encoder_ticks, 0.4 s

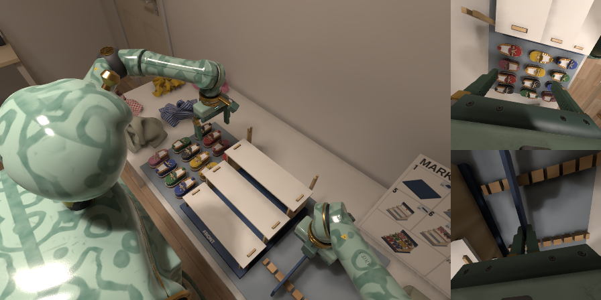R joints 102 54 -108 112 -122 88 33, 462 -256 86, 0 0 -100, 0 -100 0, 5. L joints 113 44 -99 103 131 -106 1, 506 209 210, 0 0 -100, -100 0 0, 110. Torso joints 263. Base. Camera 145 -281 799, 42 50 -76, 75 -66 -2
3205,2661,825,3324,658,3053,2428,5,3328,2550,923,3218,3543,846,2063,110,263,0,0,2048

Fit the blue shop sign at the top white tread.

3348,2655,868,3335,734,3208,2319,0,3328,2550,923,3218,3543,846,2062,110,264,0,0,2048
